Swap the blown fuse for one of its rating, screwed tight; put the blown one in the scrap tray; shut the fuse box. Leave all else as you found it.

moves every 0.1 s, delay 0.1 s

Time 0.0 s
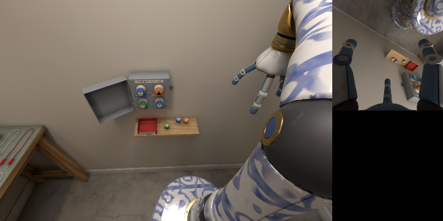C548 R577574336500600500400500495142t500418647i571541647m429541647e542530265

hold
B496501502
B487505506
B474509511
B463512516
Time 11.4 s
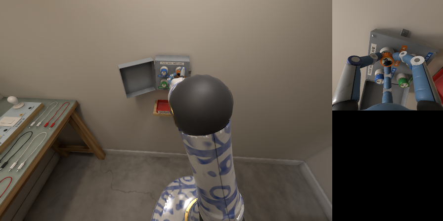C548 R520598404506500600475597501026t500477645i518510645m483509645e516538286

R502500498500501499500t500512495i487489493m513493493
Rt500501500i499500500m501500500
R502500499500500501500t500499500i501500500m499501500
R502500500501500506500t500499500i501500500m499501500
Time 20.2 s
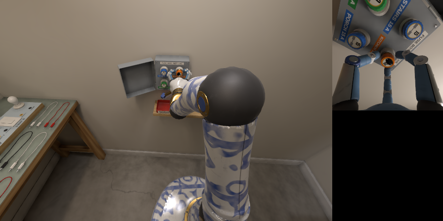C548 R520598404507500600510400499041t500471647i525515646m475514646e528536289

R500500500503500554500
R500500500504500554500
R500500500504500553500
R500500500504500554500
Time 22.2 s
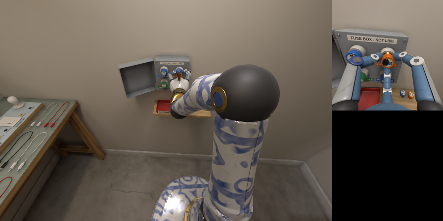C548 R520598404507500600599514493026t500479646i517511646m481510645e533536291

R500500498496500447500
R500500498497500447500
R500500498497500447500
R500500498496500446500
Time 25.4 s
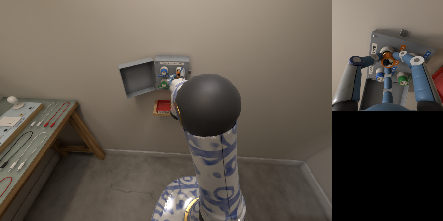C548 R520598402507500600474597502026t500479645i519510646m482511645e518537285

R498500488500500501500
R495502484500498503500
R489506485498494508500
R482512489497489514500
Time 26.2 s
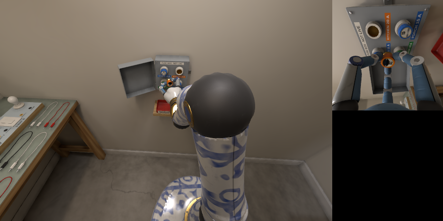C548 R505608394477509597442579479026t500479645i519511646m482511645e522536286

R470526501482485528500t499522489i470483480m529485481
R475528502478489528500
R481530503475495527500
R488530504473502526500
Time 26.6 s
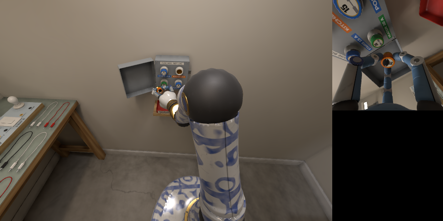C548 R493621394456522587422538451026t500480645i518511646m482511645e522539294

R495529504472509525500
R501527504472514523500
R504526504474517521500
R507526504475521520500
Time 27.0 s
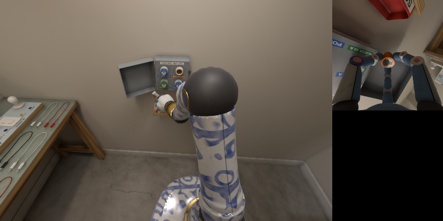C548 R493635396462544582407483466026t500480645i518511646m482511645e522541298

R510525505476523520500
R512523505478525519500
R512520504481524516500
R510517503485522513500
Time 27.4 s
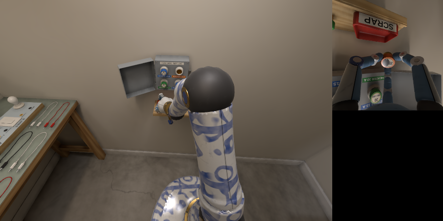C548 R498645398475558577410456504026t500480645i518511646m482511645e522543301

R509513503489517510500
R506508502493511506500
R504504501496507504500t499518491i473485483m526487484
Rt499514494i479488488m521490489
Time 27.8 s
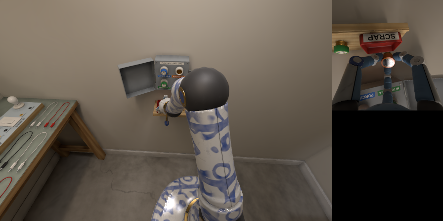C548 R501649399483565574419448527026t500480645i518511646m482511645e521544303

R501501500499501500500t499514494
Ri478488487
R500500500500500500500
hold
hold
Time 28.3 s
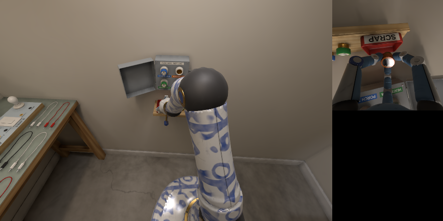C548 R501649399484566574419448528026t500479646i519511646m482511645e521544303

Ri479489488m520490489
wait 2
R501502506497500499500
R501505512494500498500
R501509516491501497500
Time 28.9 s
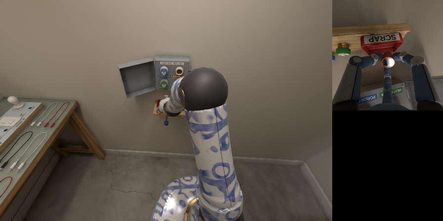C548 R501650400484568572419450530026t500479646i518511646m482510645e521545305

R502511516488501496500
R501512514486501495500
R501512512486502495500
R500510509488502496500
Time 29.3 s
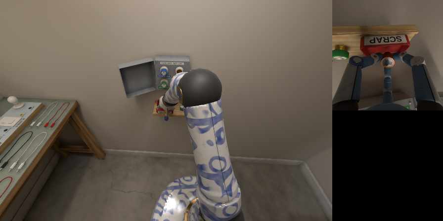C548 R502656407491583556416464541026t500479646i518511646m482510645e520551312

R500507507490501497500t499511496i484492492m516493493
R500505505493501498500t500504499i494497498m506497498
R500504503495500498500t500499500i501500500m499500500
R500502501i501501500m499501500
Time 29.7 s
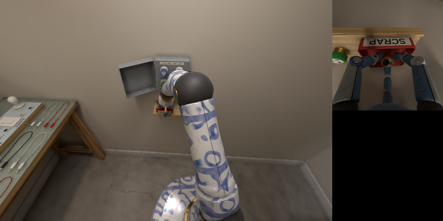C548 R502659409495589546416472546029t500478646i519512646m481511646e519555316

Rt500498499i501501499m499501499
Rt500498499i501501499m499501499
Rt500496500i503502500m497502500
Rt500497500
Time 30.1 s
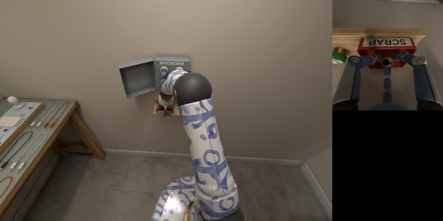C548 R502659409495589545416472546034t500475646i521513646m479512645e519555316

Rt500497501i503501501
Rm498501501
Rt500498501
Rt500499500i501501500
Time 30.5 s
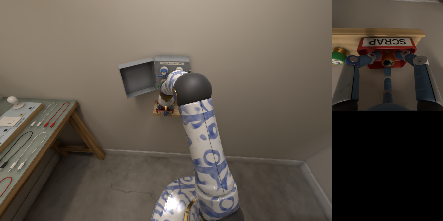C548 R502659409495589545416472546039t500472646i524514646m476514646e519555316

Rm499501500
hold
hold
hold
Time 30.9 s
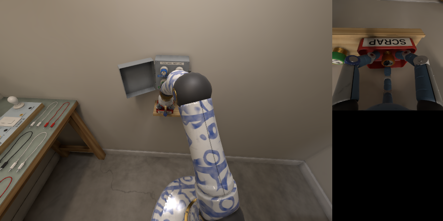C548 R502659409495589545416472546041t500471646i525515646m475515647e519555316

hold
hold
hold
R500498499502500501500
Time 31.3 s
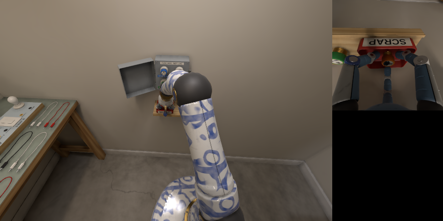C548 R502659409495589545416472546042t500471646i525515646m475515647e519555316

R500496497504500501500
R500492494508499502500
R500489492512498504500
R500485487516498506500
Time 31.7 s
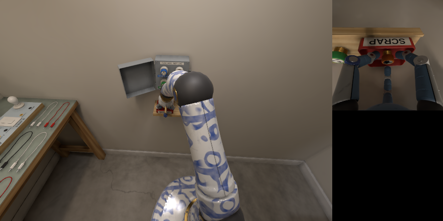C548 R502657407493584553416466542042t500471646i525515646m475515647e520551312

R502482483518498507500
R513482481512501503500
R526485483502505499500t500499500i501500500
R538487490493508496500
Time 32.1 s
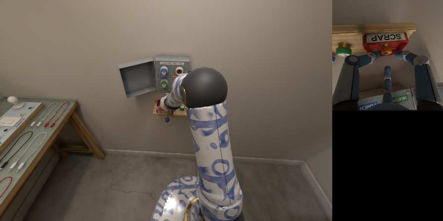C548 R507649400489572568419454535042t500471646i525515646m475515647e523544302

R548489496486509495500m499500500
R555490500482509495500
R558491503480507495500t500499500i501500500
R559493506480502496500
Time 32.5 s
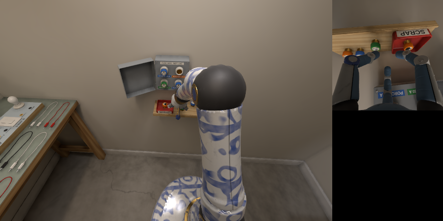C548 R527645398501585553421468552043t500470646i526515647m474515647e531542302

R559496508481494496500t500499500i501501500m499501500
R555501512485483496500
R546506516490474496500t500499500i501501500m499501500e532521526
R535510517494467496500
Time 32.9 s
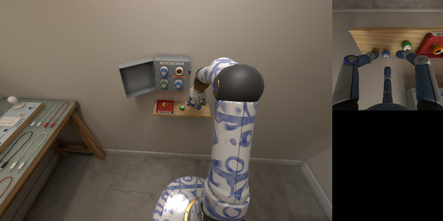C548 R551645402500595530412486545045t500469646i527515647m474515647e546549312

R524512517498464496500
R516511515501468497500
R509509512503474498500t500499500m499500500
R504507508503481499500
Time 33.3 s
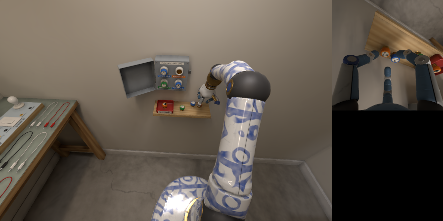C548 R561650409490596525401492494047t500468646i527516647m473516647e557557319

R502505505502488500500
R501502503501494500500
hold
R500499500500499500500
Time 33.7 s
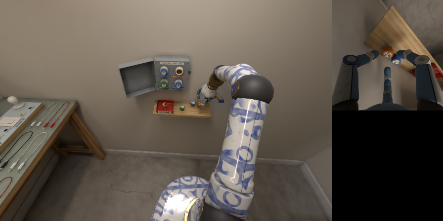C548 R561652411488596525402492482048t500468646i527516647m472516647e560559320

hold
hold
R500500500
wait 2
R499504501500502499500
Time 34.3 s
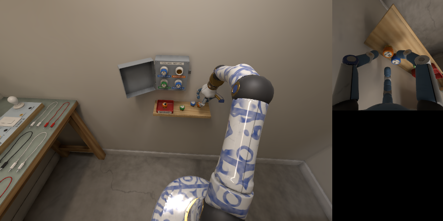C548 R561651411487596525402492481048t500468646i527516647m472516647e560560320

R498508502500504499500t500501500
R496512503500506499500
R496514503500506499500t500501500m501500500
R497514503
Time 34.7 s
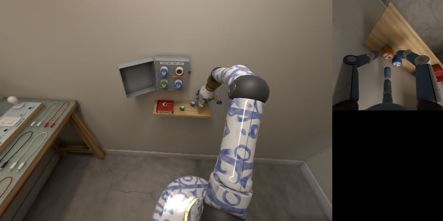C548 R560656412491596526401494489047t500469646i527516647m472516647e557561322

R498513502500502500500
R499510502t500503499i495497498m505497498
R499508502t500500501i499500500m501500500
R499505502t500503499i496498499m504498499
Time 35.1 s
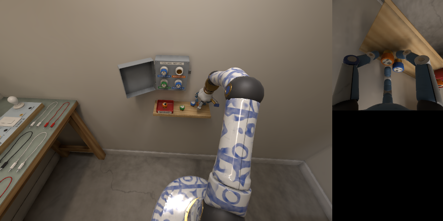C548 R559661413491596526401494491042t500470646i525514646m475514646e557564324

R500503501t500499500i501501501m498501501
hold
Ri502501501m496501501
hold
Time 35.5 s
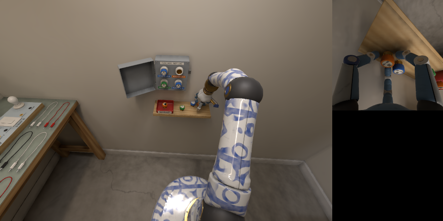C548 R559662413491596526401494490044t500470646i526515647m475515647e557564325

Rt500502500i498498500m501498500
Rt500507500i493495500m507495500
R500500501500500500500t500511500i491495500m509494500
Rt500505499i492496497m508495497
Rt500513494i482490490m518490490
Rt500521489i473484482m527485482
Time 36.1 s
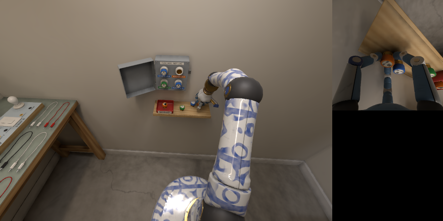C548 R559662413491596526401494490029t500477646i519511646m481511646e557564325

Rt500523488i472484481m528485482
Ri472484481
hold
hold
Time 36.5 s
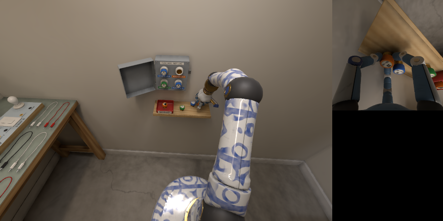C548 R559662413491596526401494490026t500478645i518510645m482510645e557564325

R500494497
R500487495
R500479492502499500500
R498475490506498499500
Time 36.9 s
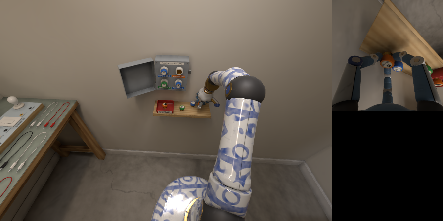C548 R559657411491596528401494490026t500478645i518510645m482510645e557560321

R491472489515496496500
R482471488523493492500
R477473487527490487500
R475474487527488482500
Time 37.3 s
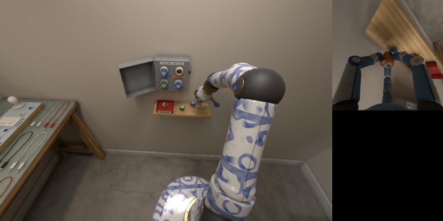C548 R553645407498584555403510480026t500478645i518510645m482510645e552545306

R474473487525486479500
R473472487523484478500e453484473
R475470488522483478500e463488475
R477468487521483476500e475491476
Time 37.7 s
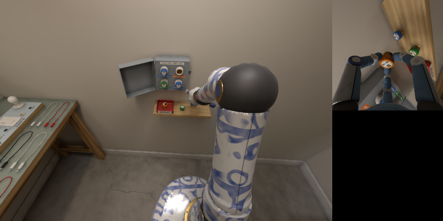C548 R541630402504555583422554468026t500478645i518510645m482510645e534537294

R477468487520484476500
R477468487519484476500i473483481
R477467488519484477500
R478467488519484478500
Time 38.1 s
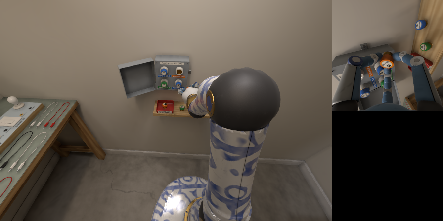C548 R532616397498532595450582471026t500478645i518510645m482510645e530534284

R477466487520484479500
R478467489519486481500
R482472495517488484500
R487479503513491488500
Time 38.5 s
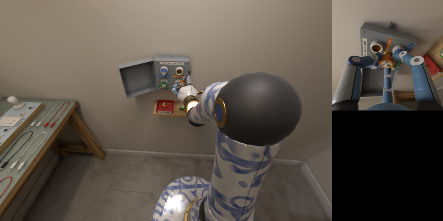C548 R521601392482506598483598491026t500478645i518510645m482510645e532533280

R493489508507495494500
R498496508503498498500
R500499506
hold
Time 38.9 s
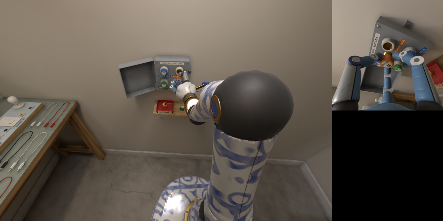C548 R520599395479503598487599494026t500478645i518510645m482510645e531534282

hold
hold
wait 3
R501499505501501500500
R502499510503502500500
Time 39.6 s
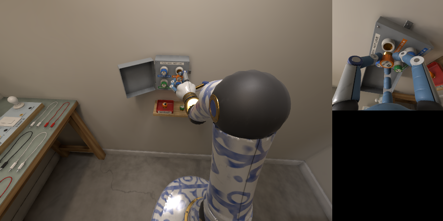C548 R520599396480502598487599495026t500478645i518510645m482510645e530534284

R501500514504502500500
R501499515503502500500
R501499512502502500500t500523488i473483481
R501499508
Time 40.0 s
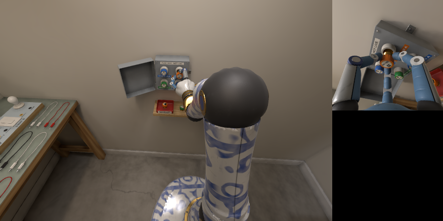C548 R521598402483498598487599500026t500478645i518510645m482510645e527536289

R501500506
R501500505
R500500504
hold
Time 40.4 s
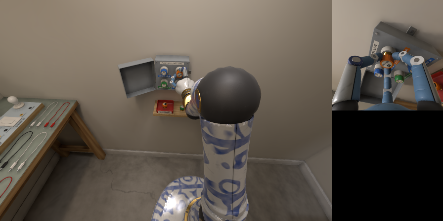C548 R521598404483497599487599500026t500479645i518510645m482510645e527537291

hold
R501500502501500511500
R500500502501500523500
R500500503502500536500
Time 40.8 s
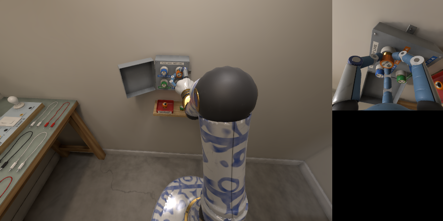C548 R520598404484492598465594502026t500479645i519509645m483511645e526538293

R500501503503500548500
R499501503503501553500i472484482m526483483
R499500503502502553500
R499500503500502553500
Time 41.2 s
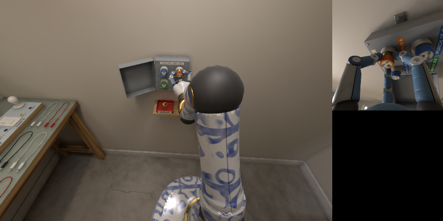C548 R520598405497481598410543506026t500479645i518510645m482510645e525541299

R499499503500501553500
R500499503500500553500
R500499502500500553500
R500499502500499553500
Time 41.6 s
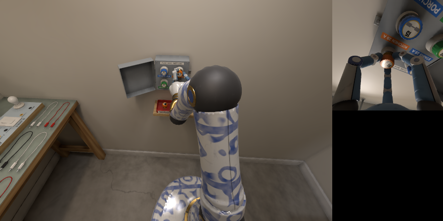C548 R520598405510483598403475506026t500479645i519510645m483510645e526541299

R500498503500498553500
R501498503500498553500
R501499502500497554500i471484481m525484485
R501499502501496553500
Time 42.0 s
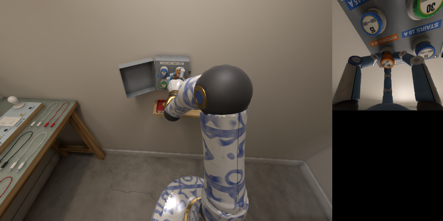C548 R521598405517493598449414503026t500479645i519509646m483510644e529539296

R501499502502496553500
R501499502503496552500
R501499501503496553500
R501499501504496553500
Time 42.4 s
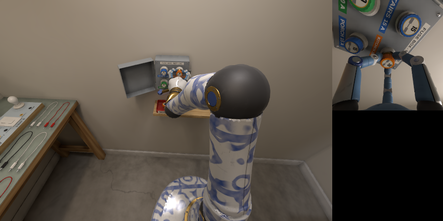C548 R521598405514501599526403498026t500479645i519509646m483510644e533537292

R501500501505496552500
R501500500506496553500t500523487i470485479m523484486
R500500500506497552500
R500500500506498552500e511502504
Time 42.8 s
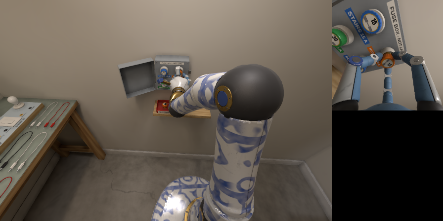C548 R521598404509502600586450493026t500479645i519509646m484510644e536536292

R500499499506498552500
R500499499506499552500
R500499499505499552500
R500499498505499552500
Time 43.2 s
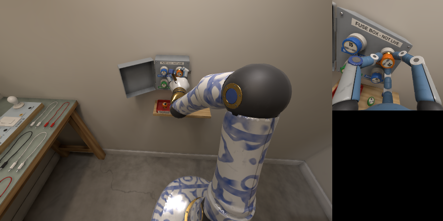C548 R521598404507501600596526493026t500479645i519509646m483510644e540537293

R500499498504500551500i469485479m522484487
R500499498504500542500
R500499497503500530500
R500499497502500516500
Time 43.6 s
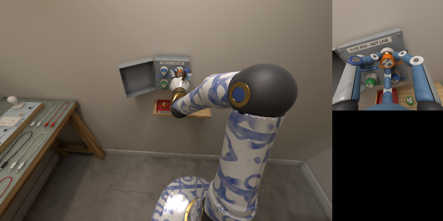C548 R520598404506501600561579496026t500479645i519510646m483510644e543537293

hold
hold
R500499497501501501500t500518491i476488485m517488491
R500499496501501502500t500506497i491496496m506496498
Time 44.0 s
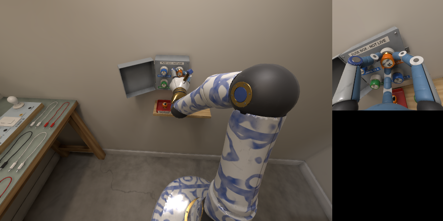C548 R520598404506501600558581496026t500479645i519510646m483510644e543537293

R500499496501501499500t500499500i501500500m500500501
R500499496501501494500t500499500i501501500m499500500
R500499497500501486500t500498500i501501500m499500500
R500500499499501477500t500498500i502501500m500500499
